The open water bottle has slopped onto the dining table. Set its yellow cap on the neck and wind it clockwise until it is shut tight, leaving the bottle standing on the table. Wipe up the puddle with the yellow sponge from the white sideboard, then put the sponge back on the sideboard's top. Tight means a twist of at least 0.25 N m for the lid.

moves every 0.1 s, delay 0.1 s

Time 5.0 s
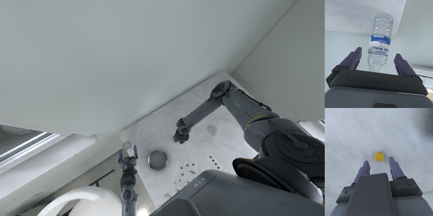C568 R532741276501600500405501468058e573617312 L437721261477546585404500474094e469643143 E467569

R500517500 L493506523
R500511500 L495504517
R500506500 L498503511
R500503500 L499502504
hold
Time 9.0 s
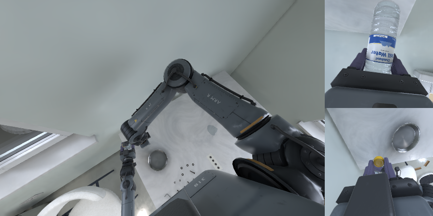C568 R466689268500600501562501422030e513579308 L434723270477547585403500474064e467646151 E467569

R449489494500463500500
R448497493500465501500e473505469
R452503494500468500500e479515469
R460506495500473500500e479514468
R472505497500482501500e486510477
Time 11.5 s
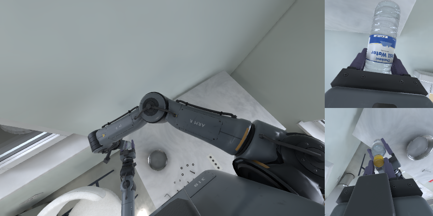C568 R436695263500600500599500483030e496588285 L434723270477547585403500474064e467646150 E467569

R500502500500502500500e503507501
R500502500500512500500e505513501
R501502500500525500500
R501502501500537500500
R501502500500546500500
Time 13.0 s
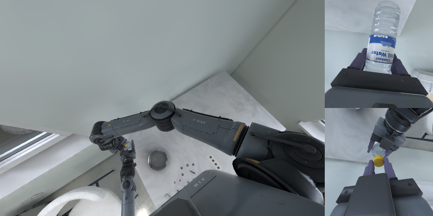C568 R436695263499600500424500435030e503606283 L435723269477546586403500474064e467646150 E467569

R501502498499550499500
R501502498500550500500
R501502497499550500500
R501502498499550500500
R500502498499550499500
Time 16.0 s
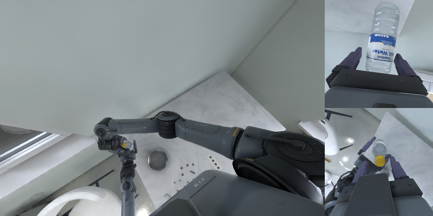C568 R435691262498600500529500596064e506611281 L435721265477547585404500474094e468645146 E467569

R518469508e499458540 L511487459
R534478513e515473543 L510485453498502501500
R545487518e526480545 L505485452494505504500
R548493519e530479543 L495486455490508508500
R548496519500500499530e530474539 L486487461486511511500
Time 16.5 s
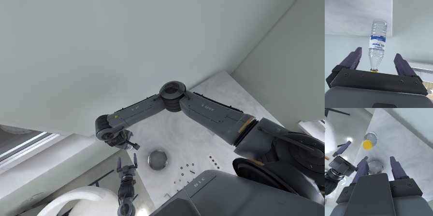C568 R454681270499600500529500596064e515595305 L438713240479553582402492481094e467631124 E467569

R548496519e530470535 L481489467483513512500
R548496519e529465531 L479490471482514512500
R548496520e532471527 L478491472482514512500
R548497519e539481525 L478491471482514512500
R548497518 L478491471482514512500
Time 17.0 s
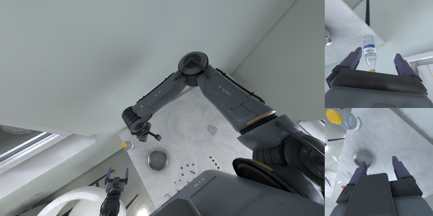C568 R481679280499600501529500596090e533580321 L426707223484574565406467514094e448617113 E467569

R548496519 L477491471482513512500
R548497520 L476490471482513512500
R548497519 L477490471482514512500
R547497519e552491509 L477490470482514512500
R547497519e554489506 L477490470482513512500
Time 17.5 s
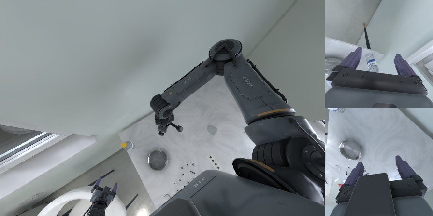C568 R508677290499600500529500596094e562577329 L413702207479588542424458550094e430602109 E467569

R547497519 L476490470481513513500
R548497519 L476489471481513513500
R548496519 L475489471482513512500
R546497518 L475489471482513512500e499488496
R542498517 L475488470482514512500e528504486
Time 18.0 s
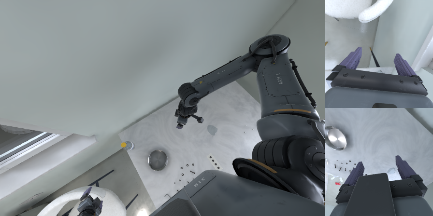C568 R534675300499600500529500596094e595572325 L399696191464592518452465580094e420590109 E467569

R536498514 L476488469481514512500e546515482
R523498509 L475488470481513513500e550518484
R512499505 L474487472482513513500e546516489
R505500502 L475486471482513512500e539512493
L478488474484511511500e526507496
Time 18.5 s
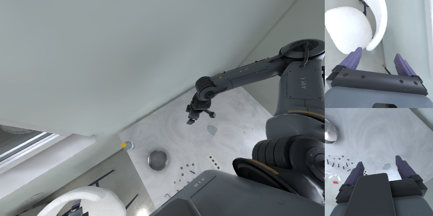C568 R545674305499600500529500596094e609571319 L386688175446584499482489598094e444598102 E467569

L483491480488508509500e514504499
L489494487492505506500e506502500
L495498494e501501500
Le499500500
L499500500500500501500
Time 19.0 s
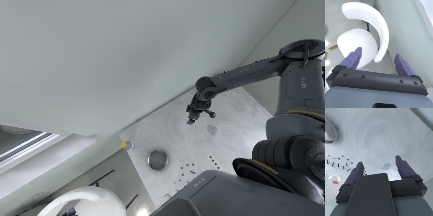C568 R545675305500600500529500596094e609571319 L381686169438578494491500600094e448599102 E467569

hold
L500500500
E505499
E522497
E549494
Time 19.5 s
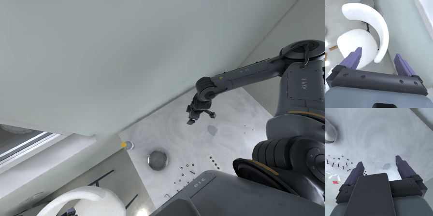C568 R547675303500600500531500595094e611571315 L379686172437578496494500600094e444599103 E468569

E580490
E609486
E632483
E649480
E657479
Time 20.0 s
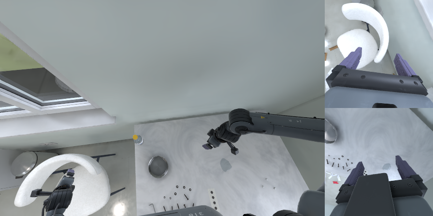C564 R576676264500600501579500561094e636572238 L363687249446578531550500586094e379600155 E502564

E656479
E646481
E628484
E603487
E572491
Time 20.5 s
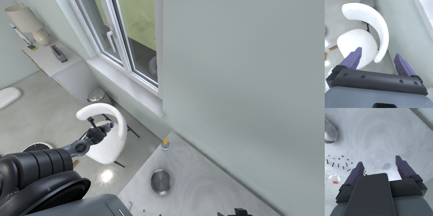C558 R574677201500600500599500489094e600574140 L411688338483578560596500527094e357602260 E546558

E540495
hold
hold
hold
hold
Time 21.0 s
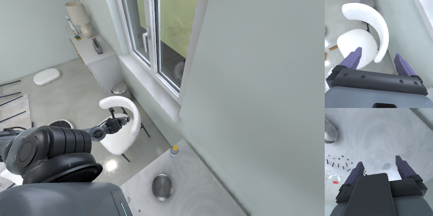C557 R569678190500600500597500475094e586574127 L427689349491578562599500513094e362602279 E554557

hold
hold
hold
B500504500
B500509500
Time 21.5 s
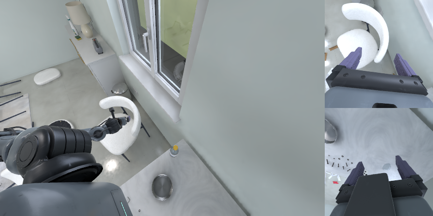C557 R569678190500600500597500475094e586574127 L427689349491578562599500513094e362602280 E554557

R499500501500500501500 B500515500
R499500501 B499520500
B499525500
B499530500
B500535500
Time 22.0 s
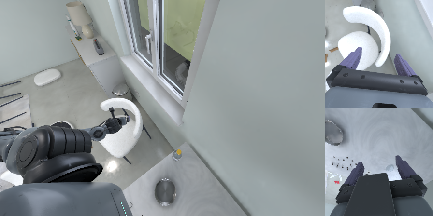C557 R569678190500600500597501475094e586574127 L427689349491578562599500513094e362602280 E554557

B500540500
B499545500
B499549500
B499553501
B499556501
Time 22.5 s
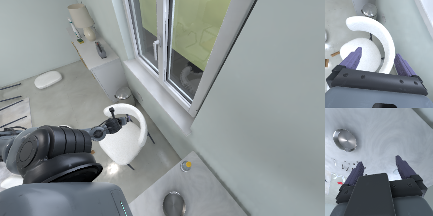C557 R569678190500600500597501475094e586574127 L427689349491578562599500513094e362602280 E554557

B498559500
B498563500
B499565500
B499567500
B499569500
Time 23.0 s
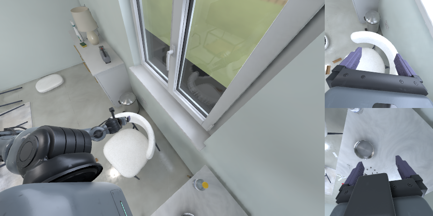C557 R569678190500600500597501475094e586574127 L427689349491578562599500513094e362602280 E554557

B498571500
B498572500
B499572501
B499572501
R501500500 B498572500
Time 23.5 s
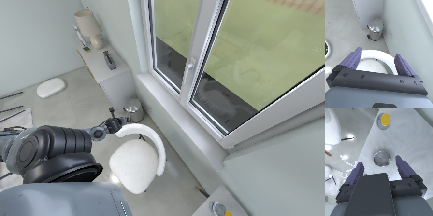C557 R569678190500600500597500475094e586574127 L427689349491578562599500513094e362602280 E554557

B498572500
B499570500
B499569500
B499567500
B498564501
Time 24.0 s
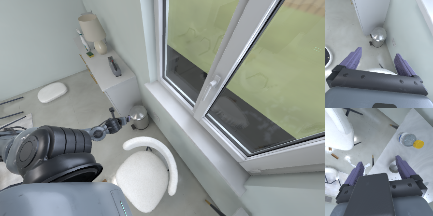C557 R569678190500600500597501475094e586574127 L427689349491578562599500513094e362602280 E554557

B498562501
B499559500
B499555500
B499551500
B499548500
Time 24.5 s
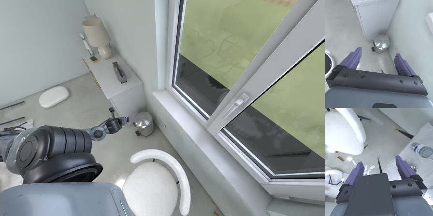C557 R569678190500600500597501475094e586574127 L427689349491578562599500513094e362602280 E554557

B499544500
B499539500
B500533500
B500528500
B499524500
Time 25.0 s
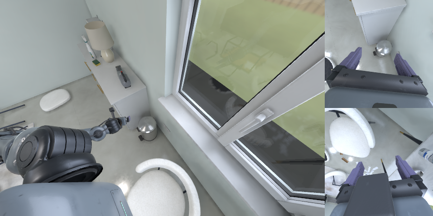C557 R569678190500600500597500475094e586574127 L427689349491578562599500513094e362602279 E554557

B499519500
B500513500
B500507500
B500503500
B500504500
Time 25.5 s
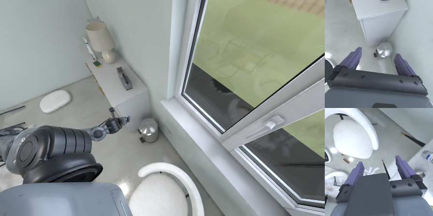C557 R569678190500600500597500475094e586574127 L427689349491578562599500513094e362602279 E554557

B500509500
B500515500
B499521500
B499526500
B499531501
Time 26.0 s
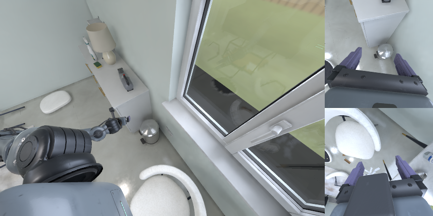C557 R569678190500600500597501475094e586574127 L427689349491578562599500513094e362602280 E554557

B500535501
B499540500
B499545500
B499549500
B499553500
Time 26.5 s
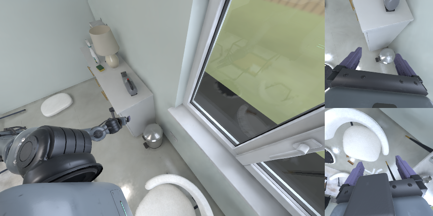C557 R569678190499600500597501475094e586574127 L427689349491578562599500513094e362602280 E554557

B499557500
B499560500
B499563501
B498565501
B498567500
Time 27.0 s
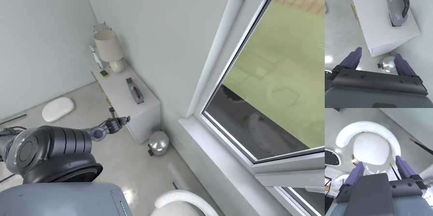C557 R569678190500600500597501475094e586574127 L427689349491578562599500513094e362602280 E554557

B499570500
B499571500
B498572500
B498572501
B499572501
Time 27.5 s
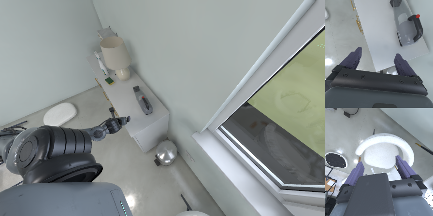C557 R569678190499600500597501475094e586574127 L427689349491578562599500513094e362602280 E554557

B499572500
B499571500
B498570500
B498569500
B499567501
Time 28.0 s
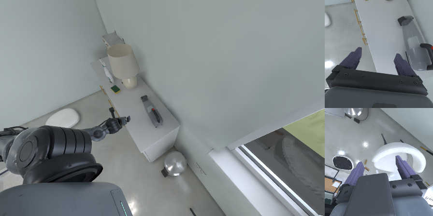C557 R569678190500600500597501475094e586574127 L427689349491578562599500513094e362602280 E554557

B499564501
B499561500
B499558500
B499554500
B498550500
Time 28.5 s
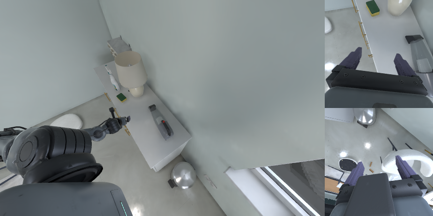C557 R569678190500600500597501475094e586574127 L427689350491578562599500513094e362602279 E554557

B499546500
B499542501
B499538501
B499533500
B500520500
